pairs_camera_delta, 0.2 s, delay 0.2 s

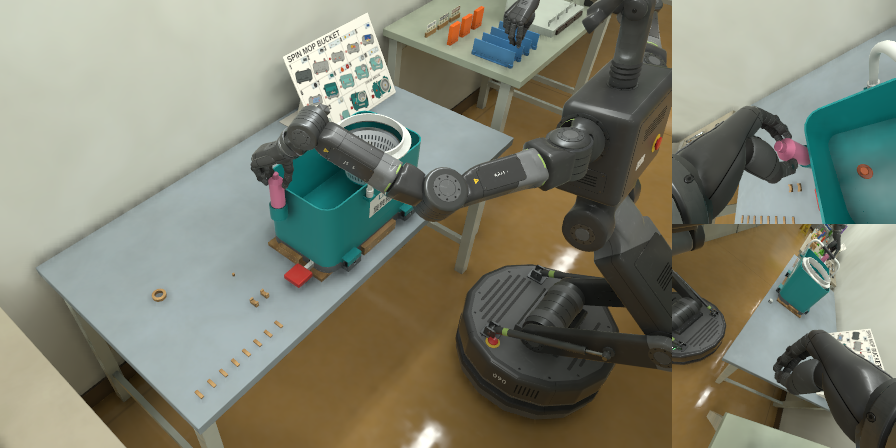R 576 -577 1793, 0 70 71, -70 51 -50, 0, tips 16 42 124, 24 51 125, 6 49 125, -10 42 60, -21 40 55. L -143 -102 1333, 0 70 71, 90 31 -31, 30, tips 15 -22 124, 24 -67 125, 6 -67 125, -10 -43 56, -22 -41 51. Base. Camera 1848, 0 -71 -71

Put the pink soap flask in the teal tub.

R: position x=+0 y=+0 z=+0 rotation rx=+0.0 ry=+0.0 rz=+0.0 thumb thumb_x=+0 thumb_y=+3 thumb_z=-1 index index_x=+0 index_y=-2 index_z=-1 middle middle_x=+0 middle_y=+0 middle_z=+0 ring ring_x=+0 ring_y=+0 ring_z=+0 little little_x=+0 little_y=+0 little_z=+0 | L: position x=+0 y=+3 z=+3 grip=-14 thumb thumb_x=+0 thumb_y=-11 thumb_z=-2 index index_x=-1 index_y=+6 index_z=-1 middle middle_x=+0 middle_y=+6 middle_z=-2 ring ring_x=+0 ring_y=+0 ring_z=+0 little little_x=+0 little_y=+0 little_z=+0 | base forward=+0 left=+0 turn_left=+0.0
